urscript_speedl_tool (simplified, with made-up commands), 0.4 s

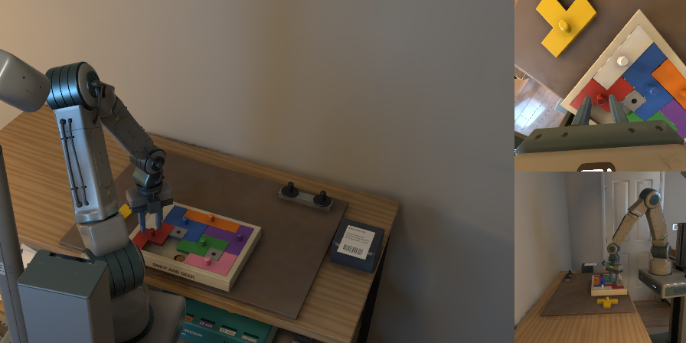R -210 1278 1465, 0 100 0, 90 0 43, 33. Base. Camera 1363, 3 59 80, 100 -6 0

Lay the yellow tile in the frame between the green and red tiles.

speedl(in_tool([0.149, -0.058, -0.067, 0.00, 0.01, -0.14]), a=5)
rq_move(179)
set_base([0.000, 0.000, 0.000])
